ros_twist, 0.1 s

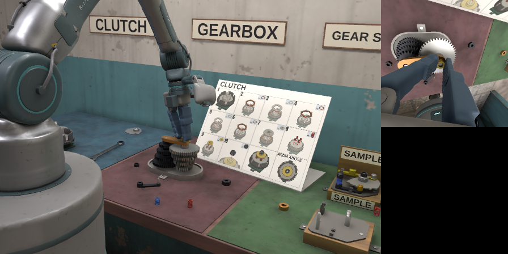R 572 98 126, -2 -25 -97, -8 -97 25, 15. Base. Camera -215 -680 497, 69 66 -29, 70 -71 2

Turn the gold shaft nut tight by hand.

twist: {linear: {x: -0.016, y: 0.009, z: -0.001}, angular: {x: 0.04, y: 0.01, z: -2.09}}
gripper: {position: 0.000}
cmd_vel: {linear: {x: 0.000, y: 0.000}, angular: {z: 0.00}}
